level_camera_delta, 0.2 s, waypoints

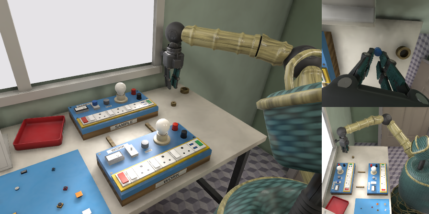R 72 437 939, 0 100 0, 93 0 36, 18. Camera 509, 3 52 85, 100 -5 0

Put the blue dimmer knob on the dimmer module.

R488478452500497500492
